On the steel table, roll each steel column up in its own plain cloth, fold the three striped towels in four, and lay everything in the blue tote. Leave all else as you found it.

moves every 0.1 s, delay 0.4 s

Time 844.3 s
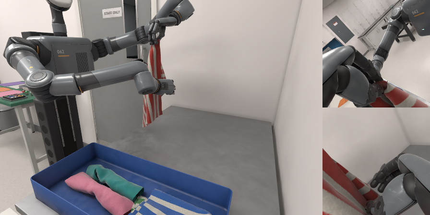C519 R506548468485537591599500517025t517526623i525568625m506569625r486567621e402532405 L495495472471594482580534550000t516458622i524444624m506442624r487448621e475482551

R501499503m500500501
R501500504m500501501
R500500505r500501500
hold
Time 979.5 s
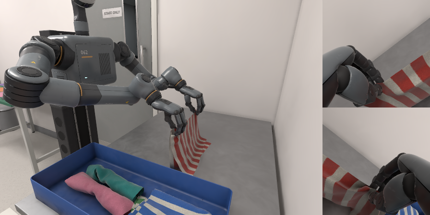C519 R518577405520597489586477454000t518543621i525560624m506559624r487555621e416524365 L544576454520597489414523546000t516456621i524444624m506444624r487449621e486558553

R480514510499500498500 L481514512499500498500
R481514510499500498500 L482515511499500498500
R481515510499500498500 L482515511499500498500
R482515510499500498500 L482515511499500498500
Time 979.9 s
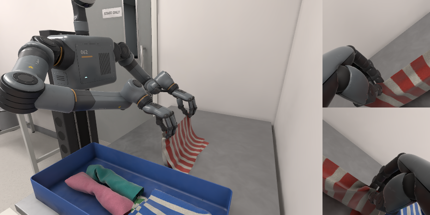C519 R509582410523597488585475454000t518543621i525560624m506559624r487555621e412528365 L536581459522597488415525546000t516456621i524444624m506444624r487449621e479560560

R482516509498500499500e494509502 L483515511499500498500
R483516509498500499500e495508502 L484515510499500498500e483499513
R484516508499501498500e494509503 L484516509499499498500e484499512
R484516508499501498500 L485516509499499498500e482499511
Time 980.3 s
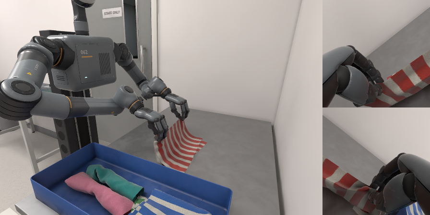C519 R501588414526596487584471455000t518543621i525560624m506559624r487555621e408533366 L528587463525596486416529546000t516456621i524444624m506444624r487449621e470561566

R485515507499500498500 L486515509499500498500
R486514507499500498500 L486514509499500498500
R487514506499500498500 L487514508499500498500
R488513506499500498500 L489513507499500498500
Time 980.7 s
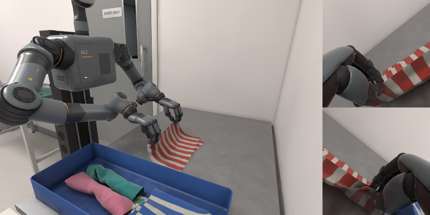C519 R494594418528595485583468455000t518543621i525560624m506559624r487555621e405537367 L520593467528595485416532545000t516456621i524444624m506444624r487449621e462561571

R488512506499500498500 L490512507499500498500
R489511505 L490511506499500498500
R491511504499500498500 L491510506499500498500
R491510504498500498500 L492510506499500498500
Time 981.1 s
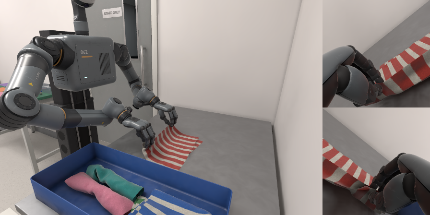C519 R488601421532593483582464456000t518543621i525560624m506559624r487555621e402542369 L514600471531593483418536544000t516456621i524444624m506444624r487449621e453561576

R492509504 L493509505
R493508503499501499500e500504502 L494508504499500499500
R495507502 L495507504
R496506501499500499500 L496506504500500499500
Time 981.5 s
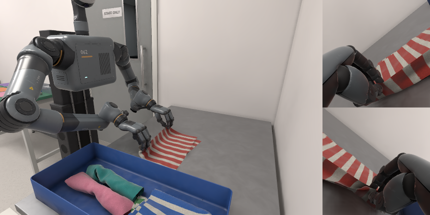C519 R483605424535592482581461457000t518543621i525560624m506559624r487555621e400545371 L510604473534592482419539544000t516456621i524444624m506444624r487449621e447560578

R497504500 L498504502500500499500
R498502500500500500500
hold
hold
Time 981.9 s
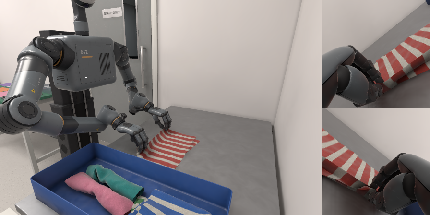C519 R481607425536591481580460457000t518543621i525560624m506560624r487555621e400547371 L507606474535592481419540543000t516456621i524444624m506444624r487449621e444560579

R499500499500500501500 L501500501
R498500500501500502500t501511496i499491497m500495498r500502500 L500500502501500501500t503488495i499509496m500504498r500498500
R498500500501500502500t499497500i500498499m500501499r499506500 L499500502501500502500t501502500i500500499m500497500r499492500
R498501500501500502500t499490502i500502500m500502500r499507500 L499500502501500502500t501509502i500497500
R498501500501500502500t499484502i501507500m500507500r499509500 L499500501501500502500t500516503i501491501m500491501r499492500
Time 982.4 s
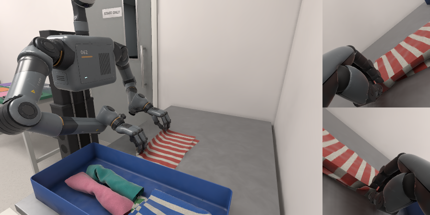C519 R481608425536591481580459457000t518543621i525560624m506559624r487555621e399547372 L507607474536591481420541543000t516456621i524444624m506444624r487449621e443560579

R499500501501500502500t499488502i500505501m500504501r500504500 L499500501501500502500t500512503i500495501m500496501
R499500501t500490501i501507501m500507501r499506500 L499500501t500511501i501492501m500493501r499492500
R499500501501500502500t500497500i500502500m500503500r500503500 L498499501501500501500t500502500i500499500m500499500r500496500
R498500502t500495500i500505500m500505500r499506500 L498499501501500502500t500506500i501494500m500493500r499492500
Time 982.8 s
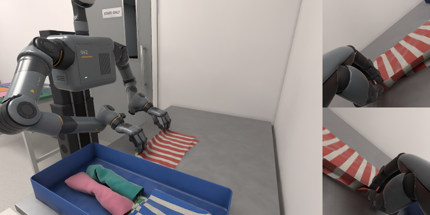C519 R480608425534592482581462456003t518540622i525559624m506560624r486560621e399547371 L506607475534592482419538544000t517458621i524443624m506442624r487443621e444560579

R498500501501500502500t500498500i500502500m500501500r500502500 L498500500501500502500t500501500i500500499m500499500r500499500
R498500501501500502500t500495500i500505500m500505500r500505500 L499500500501500502500t500506500i501494500m500494500r499494500
R498500501501500502500t500498500i500502500m500502500r500502500 L498500501501500502500t500501500i500499500m500499500r500499500
Rt500495500i501505500m500506500r500505500 L498500501501500502500t500506500i501493500m500493500r499493500e505498501
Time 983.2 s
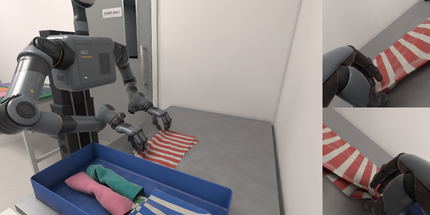C519 R479608426531594483583465456024t517526623i525567624m506568624r486567621e399547371 L505607475531594483418535544021t517472624i525435625m506435625r486435621e444559580

R498500501501500502500t500497500i500502500m500502500r500502500 L497500501501500502500t500501500i500499500m500499500r500499500
R495500503502500503500t500495500i500505500m500505500r500505500 L495500503502500503500t500506500i501494500m500494500r499494500
R491499505503500505500t500498500i500502500m500502500r500502500 L491500505503500504500t500501500i500499500m500499500r500499500
R489499506503500505500t500496500i500504500m500504500r500504500e499497498 L490500506503500505500t500506500i501494500m500494500r499494500
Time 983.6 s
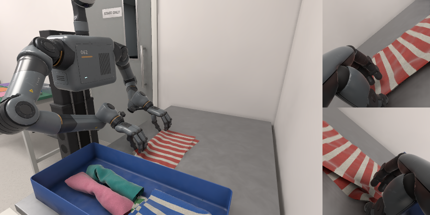C519 R478608426528595485583468455032t517522623i526571624m506571625r485572621e398547371 L505607476528595485417532545029t517476624i526430625m506431625r485430621e445559580

R489499506503500505500m500502500r500502500 L489499506503500506500t500501500i500499500m500499500r500499500
R490500506503500506500t500495500i500504500m500504500r500504500 L490500506503500506500t500506500i501495500m500494500r500495500
R490500505503500506500 L490499505503500506500m500496500
R491495505503500507500t500498500 L491495505504500506500
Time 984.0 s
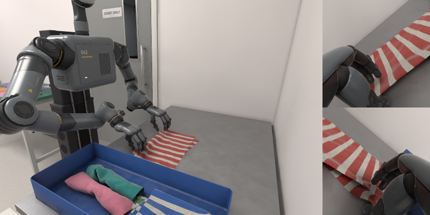C519 R476608427524596487585473454041t517518623i526575625m506576625r485576621e398546371 L502607477524596487415528546038t517480624i526426625m506426625r485426621e446558581

R492491504504499507500t500498500i500502500m500502500r500502500 L492491505505501507500t500501500m500499500
R497486501503497505500t500497500i500503500m500503500r500503500 L499487502504504506500t500503500i500497500m500497500r500497500
R502482497501494502500t500498500m500502500 L506485500503507505500t500502500i500498500m500499500r500498500
R505480495500493501500t500496500i500504500m500504500r500504500e501481489 L510484499503509504500t500505500i500495500m500495500r500495500
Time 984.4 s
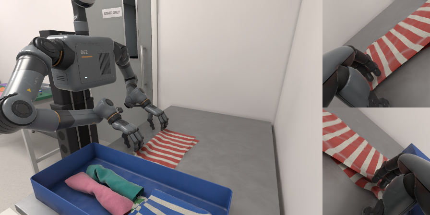C519 R471608430516598492587482453048t517514623i526579625m506579625r485579621e397546370 L497607480516598491413518547047t517485624i526422625m506421625r485421621e446556582

R507481494500493501500t500498500i500502500m500502500r500502500 L510485498502510504500t500502500i500498500m500498500r500498500
R510485493500490502500t500496500i500503500m500503500r500503500 L509488497501512502500t500504500i500496500m500496500r500496500
R514490491500486502500t500498500 L508490497501514500500i500498500m500498500r500498500
R516492489500485501500t500497500i500503500m500503500r500503500 L508492496500515500500t500504500i500497500m500497500r500497500
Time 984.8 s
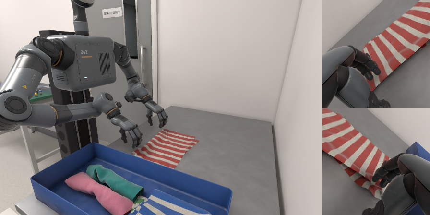C519 R469603431509600496590490457054t517512623i527582625m506582625r484582621e396542368 L496602481507600496415508552052t517487624i527419625m506418625r484419621e451554584

R518492488501485501500m500502500 L509493496500515500500i500498500r500498500e522477505
R517492489501485501500t500498500i500502500m500502500r500502500 L509494496500515500500t500503500i500497500m500498500r500497500
R517492489500485501500t500498500i500502500m500502500r500502500 L509493496500516500500i500497500m500497500r500497500
R517492489500485501500t500498500i500502500m500502500r500502500 L509493496500516500500t500502500m500498500
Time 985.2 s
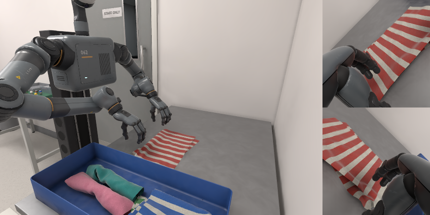C519 R473596428507600497595492471060t516508623i527585625m506585625r484585621e396532363 L500597480503600498426504567060t517491624i527415625m506415625r484415621e460548586

R516492489500486501500 L508493496500514500500
R509495493500492500500 L505496498499508500500
R503498497 L502499500499503500500
hold
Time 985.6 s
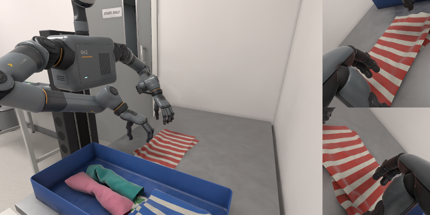C519 R482592422506600499600494496065t516506623i527588625m506588625r484588621e396520359 L504594478502600497446503584066t516494624i527412625m506412625r484411621e472535587

hold
hold
L500500499
R500500501
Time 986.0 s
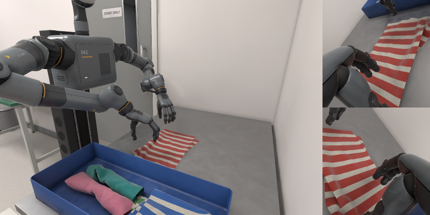C519 R486591420505600500600495506067t516505623i527588625m506589625r484589621e396517359 L506593477502600497455504589067t516495624i527411625m506411625r484411621e475532588

Re503497500
R500500501
hold
hold
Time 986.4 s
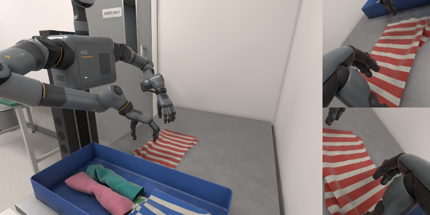C519 R486591420505600500600495506067t516505623i527588625m506589625r484589621e396517359 L506593477502600496455504589067t516495624i527411625m506411625r484411621e475532587

hold
R508500497500494501500t500499500i500501500m500501500 L500500496500506500500m500499500
R516501494500488501500r500501500 L501500493500512500500t500501500i500499500r500499500
R520501493500486501500 L501500490500514500500
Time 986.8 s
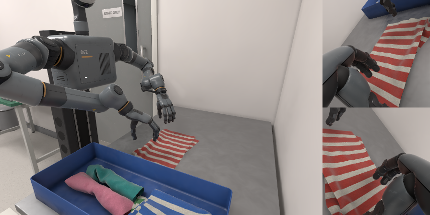C519 R486591420505600500600495506067t516505623i527588625m506589625r484589621e397517359 L506592477502600496455504589067t516495624i527411625m506411625r484411621e475532587

R520502495500487500500t501499500i500501500m500501500r500501500 L501500489500514501500m500499500
R519501496500487500500 L499501489500514501500
R518501498500486500500t500498500i500501500m500501500r500501500 L498501489500515500500t500501500i500499500r500499500
R518502499500486501500t500499500 L497500489500515500500
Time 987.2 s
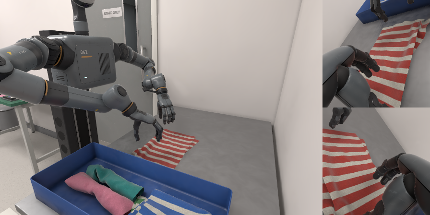C519 R490591419504600500598496517068t516505623i527589625m506589625r484589621e399515359 L506593475502600496466504594068t516496624i527411625m506411625r484410621e477530586

R518503500500487501500t500499500i500501500m500501500r500501500 L498501489500514500500m500499500
R518502501500487500500 L497502488500514500500
R516503502500487500500 L496502488500514500500
R516504503500487501500e531475512 L495501487500513500500
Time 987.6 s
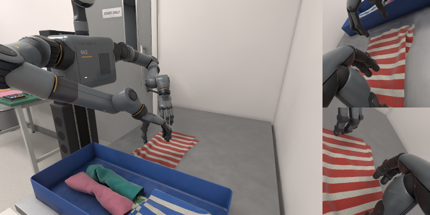C519 R499592418503600502592496540070t517503623i528590625m506590625r484590621e408509360 L506593470500600497490503599070t516496624i528410625m506410625r484410621e486527581

R515505504499488501500e535471517 L495503487500512500500
R515505505499490500500e536473521 L495504488500511500500
R514506504500491500500e532477522 L496505489500510500500
R515506505499490500500e526493518 L494505489500511500500
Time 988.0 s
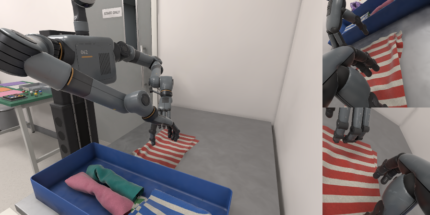C519 R506593418503600502584496555071t517503623i528591625m506591625r483591621e417503362 L505594465500600497508503600071t516497624i528410625m506409625r483409621e490528577

R516508509499489500500e514521507 L493507487500511500500
R516510512500488501500 L493508484500512500500
R517512512500488501500 L492510483501512500500
R518513514500488500500 L491511482500512500500
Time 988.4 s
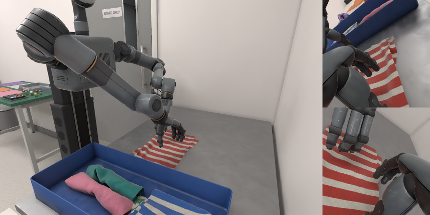C519 R514596421503600502573497569071t517503623i528591625m506591625r483591621e434492373 L502596459499600497527503596071t516497624i528410625m506409625r483409621e496531569

R517513516500488500500 L491511483500512500500
R514510514500490500500 L493509487500510500500
R507505507 L496504493500505500500
R501501501500499499500
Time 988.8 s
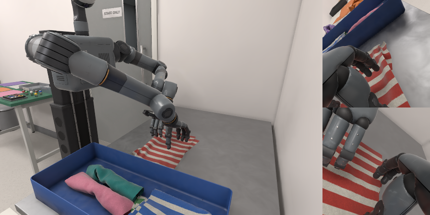C519 R521601426501600502559497580071t517503623i528591625m506591625r483591621e438508375 L499601452499600498544503590071t516497624i528410625m506409625r483409621e499536560

hold
hold
R500500500
hold
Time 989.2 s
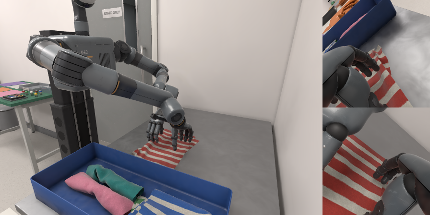C519 R525604430501600502552498585071t517503623i528591625m506591625r483591621e441514379 L497603448499600498552502585071t516497624i528410625m506409625r483409621e501539555

L501501500
hold
hold
R500506501 L500505499
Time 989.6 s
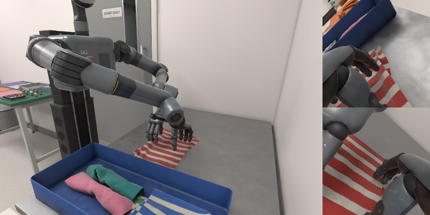C519 R524604430502600502552497585071t517503623i528591625m506591625r483591621e441514379 L497603448499600498552503585071t516497624i528410625m506409625r483409621e501539555

R501512502 L500511498
R501513502499500501500 L501513498
R500511502 L501512498
R500510501 L500509499
